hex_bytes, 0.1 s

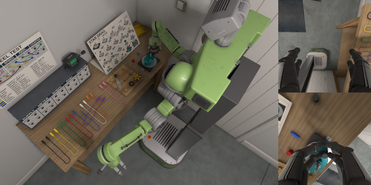R 170 1225 1026, 0 100 0, 100 0 -3, 0, tips 18 -8 144, 18 5 143, -18 15 146, -18 -14 147. L -94 1119 166, 0 100 1, -79 -1 62, 126, tips 18 74 147, 18 -74 147, -18 -74 147, -18 74 147. Base. Camera 1309, 4 88 47, 100 -4 0

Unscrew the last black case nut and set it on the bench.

8027E18007F77FB644FF38007E180F8008218128008268178007D7818800800800800800800000800800800800800800800800800800800800800800800
